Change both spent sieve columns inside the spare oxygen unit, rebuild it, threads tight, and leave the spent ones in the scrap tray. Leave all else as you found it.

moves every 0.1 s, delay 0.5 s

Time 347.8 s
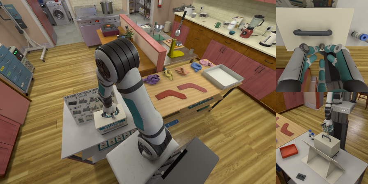C550 R447691351501600500586499449033t500475647i523492647m515520647r485520647l477492646e485541315

R502506499
R501502500t500506500i495502500m497496500r503496500l504501500
Rt500500499i495502500m497496500r503496500l505501500
Rt500499499i495502500m497496500r501500500l500499500
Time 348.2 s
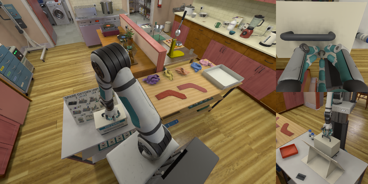C550 R448703351501600500586499449033t500476647i523492647m515520647r485520647l477492646e479547321

Ri499500500m497496500
Rt500507497i493502496m496495496r505494496l507502496
Rt500515493i483505489m490487490r511484490l518506490
R501500499500499500500t500516492i480507487m489485488r512482488l522508488
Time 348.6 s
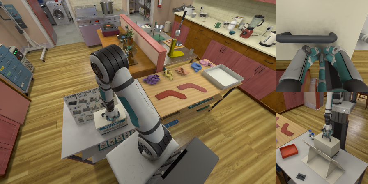C550 R448705351500600500586500449023t500481647i518494647m512516647r488516647l480494647e477549323

R501498499500493501500
R501497499500483501500l520507489
R501497499500468500500t500516491i478505486m487482486r512481486l522508486
R501497499500457500500t500519489i474505483m486478483r515478483l525511483
R501497499500468500500t500520489i473503482m488476482r518479482l525515482
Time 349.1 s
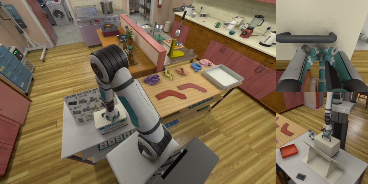C550 R448705351501600500586500449020t500481646i516495646m510513646r490515646l481494646e477549323

R501497499500487500500i473500482m491475482r521481482l524519481
Ri473498483m492474482l523520481
R501497498500499500500
R501497498500497500500t500518489i473498483m491475483l523518482
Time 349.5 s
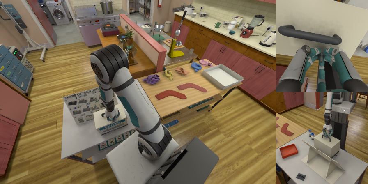C550 R447705350500600500596500474019t500482646i516498646m507515646r488513646l483491646e477549323

R501498499500480500500i473500483m489477483r516480484l522515483
R501498500500460500500t500517490i475503484m486480484r510479486l521510486
R502497500500451500500t500516491i478509485m482485486r504477487l522502487
R502497500500449500500i480512486m481488487r502476488l522498488
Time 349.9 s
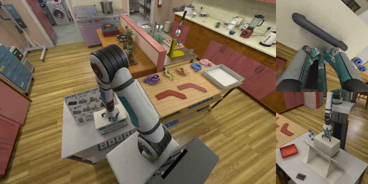C550 R447705351500600500600500501018t500482646i516499646m507515646r488513646l483492646e477549323

R502497499500449500500i480512486m481488487r502476488l523498487
R502497499500449500500t500516491r503476487
R502498499500449500500
R503498499500449500500
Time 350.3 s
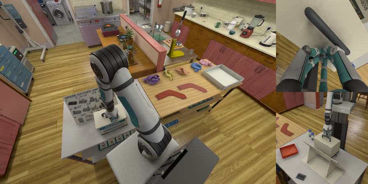C550 R447705350500600500595500531019t500483646i514490646m515508645r497518645l482502645e477549323

R503498499500449499500
R503498499500449499500
R503498499499449500500i480506487m488484488l523507486
R504498499499449500500i479504487r510480486l522510486
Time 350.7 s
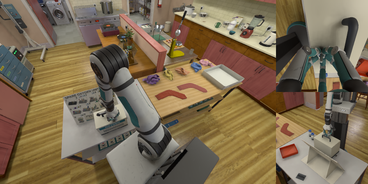C550 R447705351500600501546500589018t500482647i515494646m511512646r492515647l481495646e477549323

R504498500500449500500
R503498500500449500500i478502486m490482487r511480486l522511485
R503498501500449500500
R503498501500449500500
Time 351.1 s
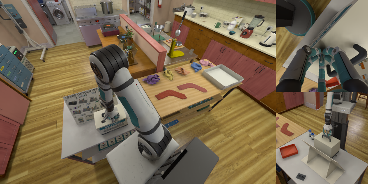C550 R447705351500600501471499596018t500482647i516497646m508513646r488513647l482492647e477549323

R503498501500449500500
R502498501500449500500
R502498501500449500500
R502498502500449500500i478502487l522510486
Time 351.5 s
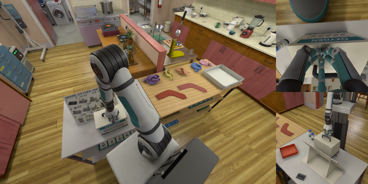C550 R447705351500600500412500548019t500482647i516497646m508514646r488514647l482493646e477549323

R502498502500449500500
R501498502500449500500
R501498501500449500500
R501498501500449501500
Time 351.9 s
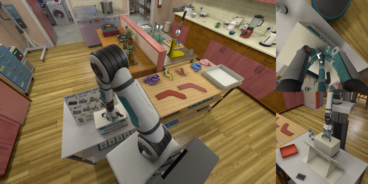C550 R447705350500600500404500473019t500482647i516496646m509513646r489514647l482493646e477549323

R500498501500449501500
R500498501500449500500
R500498501501449500500t500516491i480503487m490484488r510481487l521510486
R500497500500463501500t500508496i490501494m495492495r505490494l510505494
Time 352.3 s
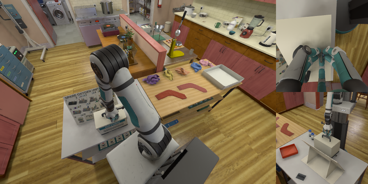C550 R448705350501600500450500413019t500482647i515496646m509513646r489514647l482494646e477549323

R500496500500484500500t500499500i499500500m499500500r500499500l501500500
R501495500i500499500m500501500r499500500l499500500
R501493499r499500500
R501493499500502501500t500500499i500500499m500500499r499500499l500500499
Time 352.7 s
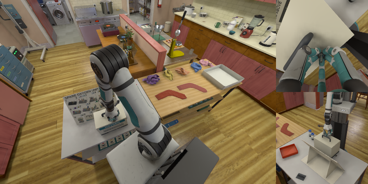C550 R447705350501600500525499403019t500482647i515496646m509513646r489514647l482494647e477549323

R501495499t500499499i501500499m501501499r499501499l499499499
R502498499500515500500t500496500i505499500m503504500r498503500l497499500
R502499500500536500500i505498500r498503500
R501499500500549500500
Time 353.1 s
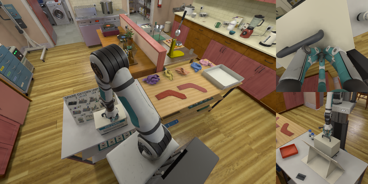C550 R448704350501600500555500417022t500480647i517495647m510515647r489516647l480493647e477548322

R501499500500552500500m502502500
R502499499500552500500r500501500
R502499499500552500500
R501499500500552500500
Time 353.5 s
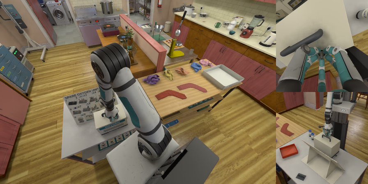C550 R447703350500600500547500411025t500479646i518495646m511516646r487516646l480493646e478547322

R501499500500552500500
R502500500500552500500
R502500500500552500500
R501499500500552500500
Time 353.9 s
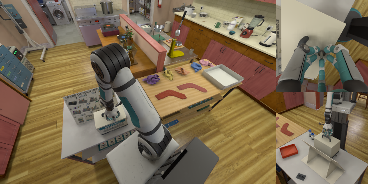C550 R447703350500600500473500404030t500476647i522493646m513519646r486518647l478492647e478547321

R501499500500552500500
R502499500500552500500
R502499500500552500500
R501499499501552500500
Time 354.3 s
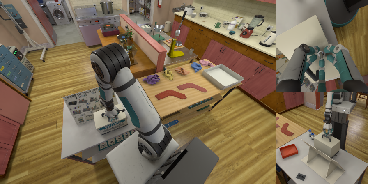C550 R447703350500600500412500452031t500476647i522493646m514519646r486519647l478492647e478547322

R501499499501552500500
R502499500500552501500
R502499500500552501500
R501499500500552500500
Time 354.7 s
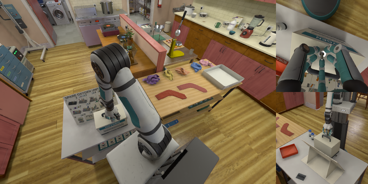C550 R447703350500600500404500528031t500476647i522493646m514519646r486519647l478492647e478547322

R501499500500552500500
R501499500500552500500
R502500500500552500500
R502500500500552500500
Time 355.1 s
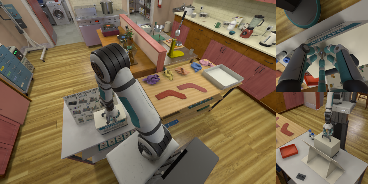C550 R448703350500600500453500588031t500476647i522493646m514519646r486519647l478492647e478547321

R502500500500552501500
R501500499501552501500
R501500499500552500500
R501500500500552500500
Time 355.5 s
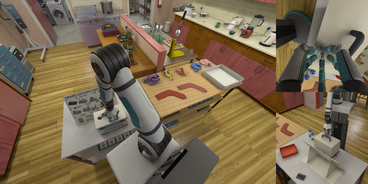C550 R447702350501600500529500596031t500476647i522493646m514519646r486519647l478492647e478547321

R502500500500552500500
R502500500500552500500
R501501500500546500500t500502500i498500500m499499500r501498500l502501500
R501503501500527500500t500505500i496501500m498497500r503496500l505502500
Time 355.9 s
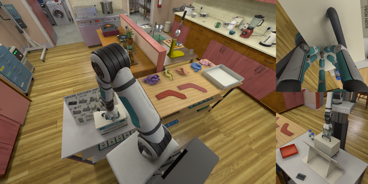C550 R447703350500600500589500546031t500476647i522493646m514519646r486519647l478492647e478547322

R501504501t500505500
Rt500505500i496501500m498497500r503496500l505502500
Rt500499500i496501501m498497501r501500500l501500500
Ri501500500m498497500
